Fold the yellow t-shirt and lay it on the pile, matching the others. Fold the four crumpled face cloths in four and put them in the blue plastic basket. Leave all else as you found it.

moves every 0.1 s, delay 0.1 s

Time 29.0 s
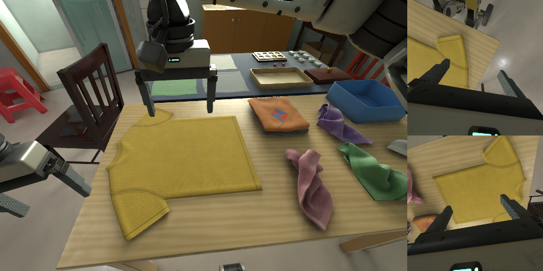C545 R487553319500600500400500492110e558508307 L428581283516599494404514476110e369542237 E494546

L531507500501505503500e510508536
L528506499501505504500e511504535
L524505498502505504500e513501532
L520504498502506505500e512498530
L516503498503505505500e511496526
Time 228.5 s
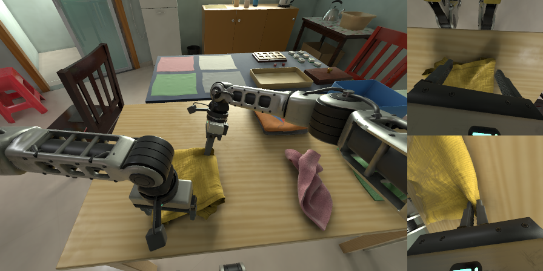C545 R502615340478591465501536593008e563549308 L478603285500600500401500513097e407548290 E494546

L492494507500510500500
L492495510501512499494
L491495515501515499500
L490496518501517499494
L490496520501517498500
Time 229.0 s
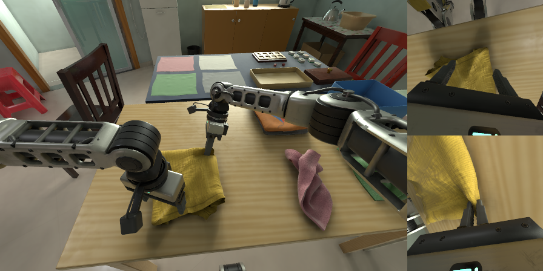C545 R502615340478591465501536593008e563549308 L474600291501600501407501536080e402544288 E494546

L490497521501518498495
L490497523502518499500
L491497523502518499495
L492497523501519498500
L491498524501519498495
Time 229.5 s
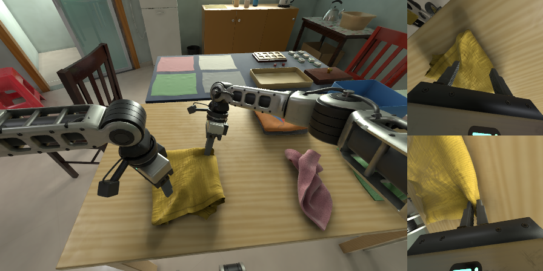C545 R502615340478591465501536593008e563549308 L469598302505600502424502565070e396541285 E494546

L491498524502518498500
L491498524502518498495
L491498524502519498500
L491498525502519498495
L492499525502518499500e501494502
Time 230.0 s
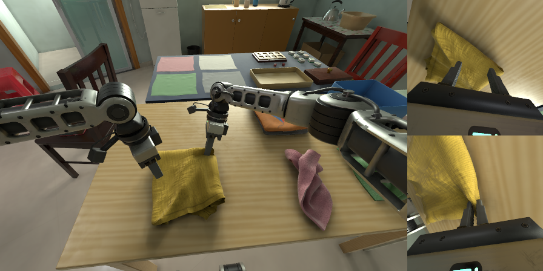C545 R502615340478591465501536593008e563549308 L464597316510599502452503587055e394539283 E494546

L493499522501516499500
R501501500 L496499514501510499500
hold
hold
hold
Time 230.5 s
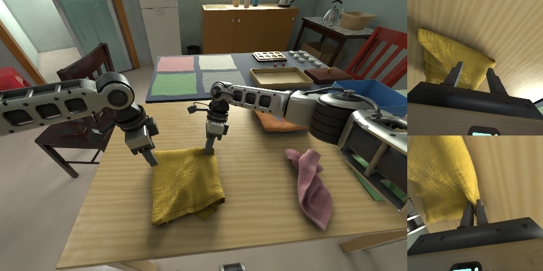C545 R503615340478591465501536593008e563549308 L462596323512599502469502595055e395538284 E494546

hold
L497500508500506499497
L495500515501511499495
L495500516501510499500
L496499512501508499500
L498499507
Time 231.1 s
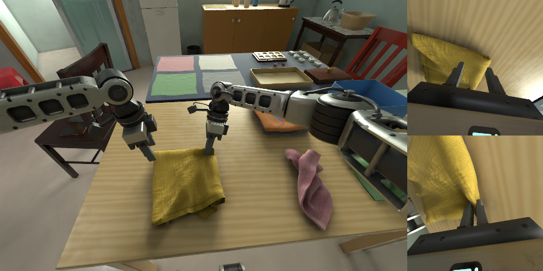C545 R503615340478591465501536593008e563549308 L460596328513599501480502598050e395538284 E494546

hold
L500500501500500500500
hold
hold
hold
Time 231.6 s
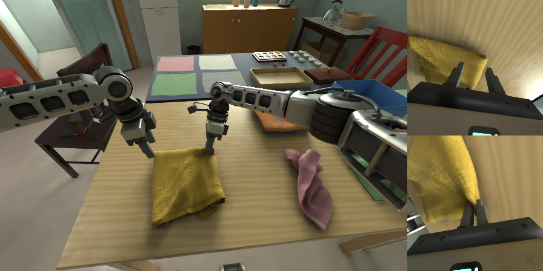C545 R503615340478591465501536593008e563549308 L460596330514599501484501599050e396538285 E494546

hold
L502507504498501500500
L503513509496502499497
L504518512494502499500
L505521512494502499500
L504521511495501499500
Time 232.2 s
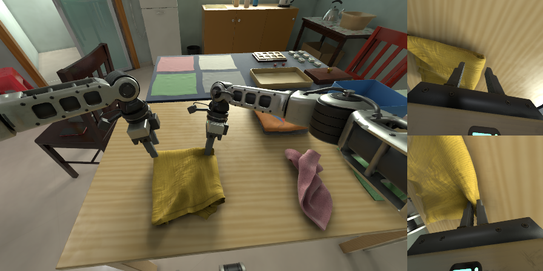C545 R503615340478591465501536593008e563549308 L461602334515599494486508599047e400540287 E494546

L503520508496501499500
L501517504
L500516501
L500514501
L500513500
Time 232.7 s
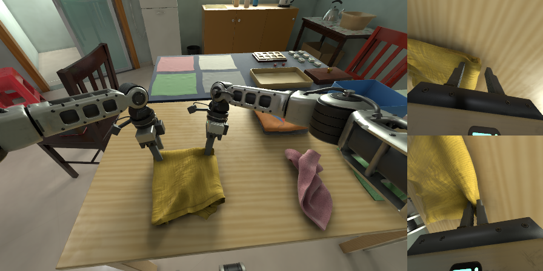C545 R503615340478591465501536593008e563549308 L462612337516598489488513598047e406546290 E494546

L500510500
L500507500
L500504500
hold
L500502500
hold
L500502500499500500492
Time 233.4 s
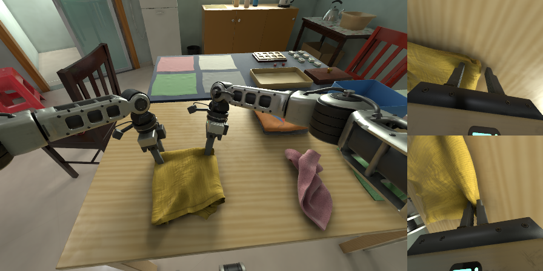C545 R503615340478591465501536593008e563549308 L462616337516598489488513598047e407548290 E494546

L500501498498500500500
L500501496498500500492
L501501495497500500500
L501502495495500500490
L501502495494500499500
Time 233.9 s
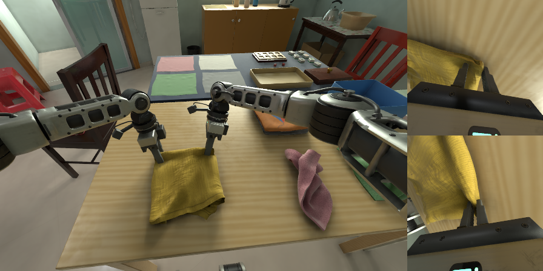C545 R503615340478591465501536593008e563549308 L463615335516598485488517598022e407548290 E494546

L501501495493500499490
L501501494492500499490e507499504
L501502495491500499493
L500502495492500499493
R500502500 L501502495493500499495
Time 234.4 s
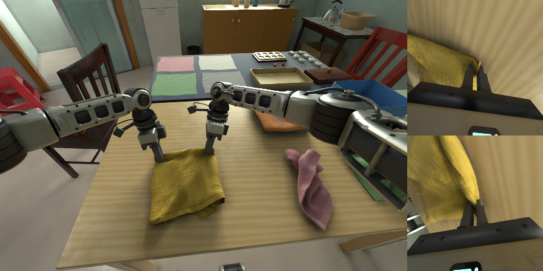C545 R503615340478591465501536593008e563549308 L463615333518594471488531594009e411548292 E494546

L501501496495500499495
hold
L500502499
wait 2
R500497500501499499500 L500497499500501501500
R501493499501498499500 L500493499501502501500
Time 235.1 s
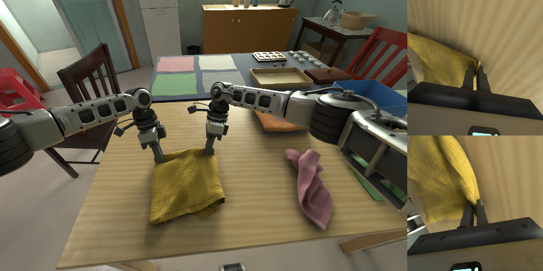C545 R502615340478591465501536593008e563549308 L463615332519592467488536593008e413549292 E494546

R501488498502497500500 L500488498502502500500
R500484498502497500500 L500483498502502500500
R500480498502496500500 L500480499502502500500
R500479497502496500500 L500478499502502500500
R501479496502497500500 L500478498502502500500
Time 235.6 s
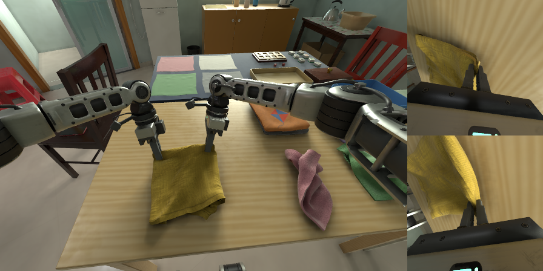C545 R503608339480592467496533594008e565545308 L463608331517594469491532594008e410546292 E494546

R501478497503498500500 L501478498503502500500
R501479496503499501500 L501479497503501500500
R501479494503500501500 L500479496503500500500e492487498
R502479491503500500500 L501479494503500501500e491485497
R502477490504500500500e512484499 L501478492504500501500
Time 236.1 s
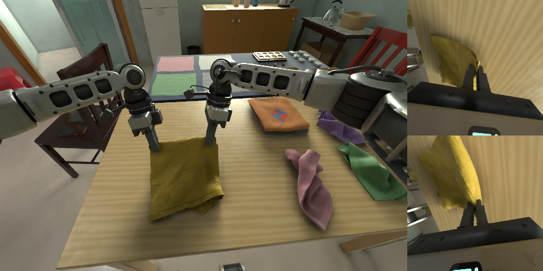C545 R503597336481594472493527596008e571539308 L463596330516595474493527596008e406540291 E494546

R502477489504500500500 L502477491504501500500
R502476489504500501500 L502476491504500500500
R502477488504500501500 L502476490504500500500
R502476489504500500500 L502476490504500500500
R502476490504500500500 L502476492504500500500
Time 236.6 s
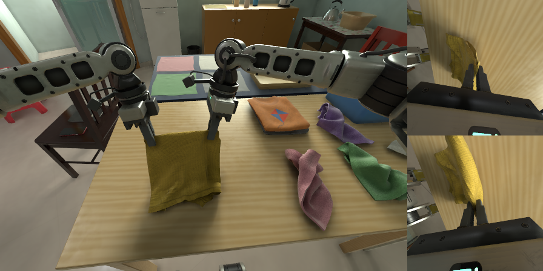C545 R504584330480596480493519598008e578531306 L464584325515597482493519598008e400533288 E494546

R502477491505500500500 L502477493504500501500
R503478494504500500500 L502477495504500501500
R502477496504500501500 L501478497504500500500
R501477498504500501500 L501478499504500500500
R501477500504500500500 L501477500504501500500
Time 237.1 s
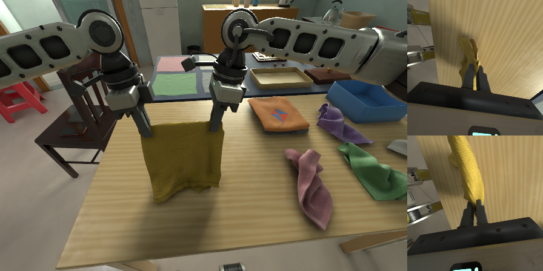C545 R505571326480597488493511599008e582524305 L465571322515598490492511599007e398528287 E494546

R501476501504500500500 L501475501504501501500
R501475501504500500500 L500475502504500501500
R501474502504500500500 L501475503505500500500e500484498
R500474502505500500500 L501475503505500500500
R500476502505500501500 L500475503504500501500
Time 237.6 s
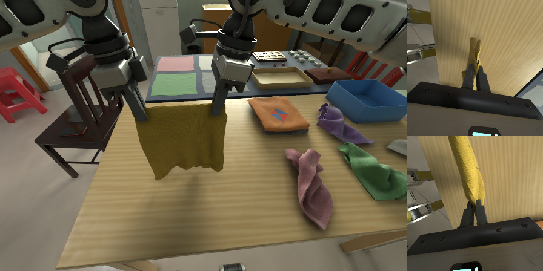C545 R506557326480598495493504600008e583518303 L465558322514599498493503600007e398521286 E494546

R501476502504500501500 L500476504504500501500
R501477502503500500500 L501477504504500500500
R500479502503500500500 L501479503504500500500
R500482502503500500500 L500482503503500500500
R501485501503500500500 L500484503502500500500
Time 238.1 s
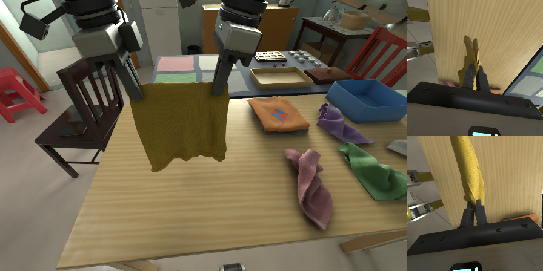C545 R506545327479598502493497600008e582512302 L466545324514599505493496600007e400514286 E494546

R501488501503500500500 L500488503502500500500
R500491501 L500491502
R500495501 L500495501
hold
hold
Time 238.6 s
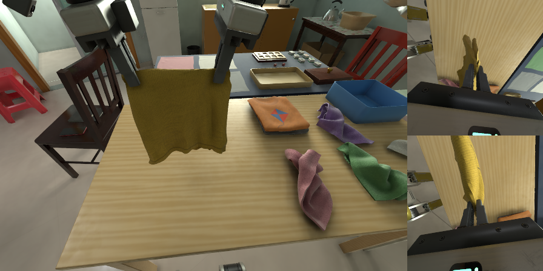C545 R506539328479598505493493600008e582509302 L466539325514599507492494600007e401511286 E494546

hold
hold
hold
hold
hold
B499500498
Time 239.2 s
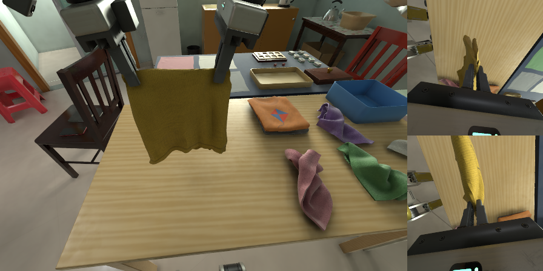C545 R506539328479598505493493600008e582509302 L466539325514599507493494600007e401512286 E494546

B493500490
B484500477
L501499499 B474501463
R502499499501500501500 L502499499501501501500 B466502450
B459502440
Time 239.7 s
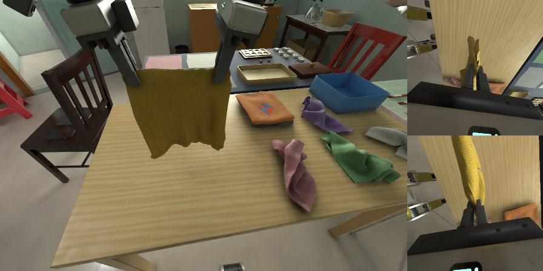C545 R506539328479598505493494600008e580509305 L466539325514599507493494600007e400512286 E494546

R501499499 B454502433
L501499499 B451503429
B450504427
B452504428
B455503433
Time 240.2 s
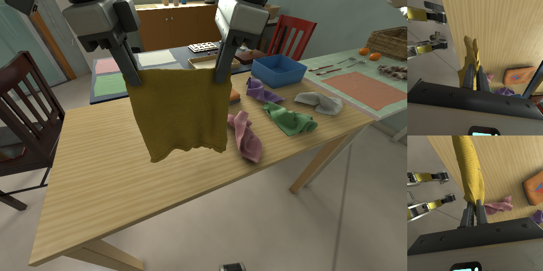C545 R507539328478597505493493599007e580509307 L466539325513599508493493600007e400511287 E494546

B460502440
B467502450
B475501463
L498501501 B484500477
R499501501 L498501501500500499500 B494500490
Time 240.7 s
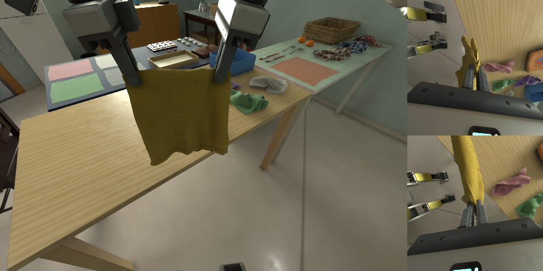C545 R507539328478597506493493599007e582509303 L466539325513599508493493600007e401511287 E494546

R498501501 B500500493
B502500487
B502500475
R502499500500501500500 B502500464
B502500455
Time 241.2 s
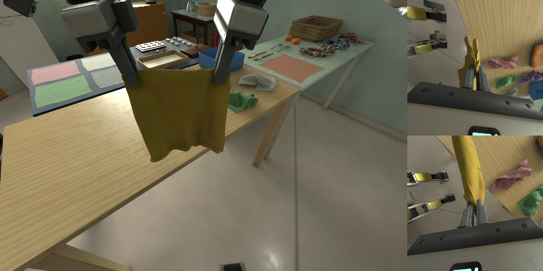C545 R506539328479598505493493599007e581509303 L466539325514599508493493599007e400512285 E494546

L501500500 B503500447
R501500500 B503500439
B504500433
B504499428
B504499424
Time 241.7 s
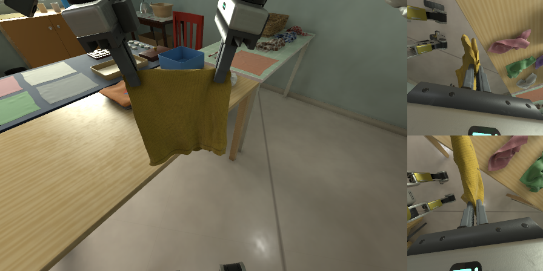C545 R507539328479598505493493600007e580509304 L466539325514599508493493599007e400512284 E494546

B504500422
B505500421
L500500500500501500500 B505500421
R501500500 B505500423
B504500427
